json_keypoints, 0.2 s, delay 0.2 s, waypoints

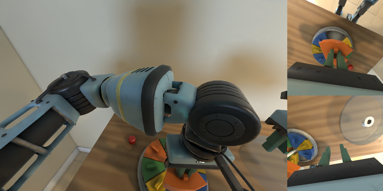R 398 -349 198, 0 -1 -100, -1 -100 1, 31. L 305 -73 177, 1 1 -100, -12 99 0, 11. Base. Camera 182 13 476, 84 13 -53, 15 -99 0
{"right": {"points": [397.9, -347.1, 318.0, 398.6, -323.3, 197.7, 398.2, -374.0, 198.3]}, "left": {"points": [304.1, -73.8, 297.3, 303.2, -58.0, 177.4, 306.9, -88.4, 177.3]}, "base": [0.0, 0.0, 0.000]}

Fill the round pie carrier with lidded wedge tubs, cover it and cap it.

{"right": {"points": [398.4, -346.3, 318.0, 399.2, -322.5, 197.7, 398.8, -373.2, 198.3]}, "left": {"points": [291.7, -84.2, 256.6, 290.5, -74.3, 136.6, 293.2, -94.2, 136.6]}, "base": [0.1, 0.6, -0.001]}
